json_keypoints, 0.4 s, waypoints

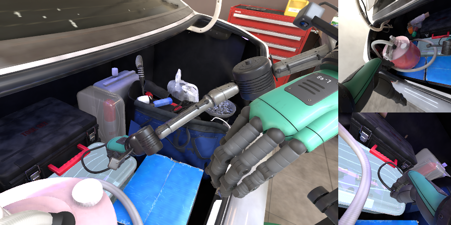R 646 -430 617, 5 -13 -99, 56 -82 13, 0, tips 14 40 125, 20 55 127, 4 52 126, -13 48 122, -27 49 109. L 491 -71 968, 0 0 -100, -100 0 0, 96, tips 15 12 123, 21 -106 124, 4 -106 125, -13 -107 122, -28 -104 102. Camera 677 70 1165, -31 -77 -55, -95 31 10
{"right": {"points": [639.9, -414.8, 735.5, 640.7, -421.8, 615.3, 651.8, -438.2, 617.9], "thumb": [14.0, 40.1, 125.0], "index": [19.5, 55.1, 126.5], "middle": [4.2, 51.5, 126.3], "ring": [-13.2, 48.3, 122.3], "little": [-27.2, 48.9, 109.5]}, "left": {"points": [491.3, -71.1, 1087.7, 433.5, -71.3, 967.6, 549.5, -71.2, 967.7], "thumb": [15.1, 12.0, 123.1], "index": [21.1, -105.7, 124.2], "middle": [4.0, -106.2, 125.3], "ring": [-12.5, -106.9, 121.6], "little": [-28.1, -104.4, 102.2]}}

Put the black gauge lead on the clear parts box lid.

{"right": {"points": [638.0, -412.8, 733.9, 639.1, -419.8, 613.7, 651.1, -435.7, 616.4], "thumb": [17.0, 64.1, 115.1], "index": [19.4, 39.5, 120.4], "middle": [4.6, 44.4, 121.8], "ring": [-12.7, 46.5, 121.4], "little": [-27.1, 48.8, 109.5]}, "left": {"points": [491.5, -71.3, 1087.4, 433.4, -71.3, 967.4, 549.4, -71.3, 967.4]}}
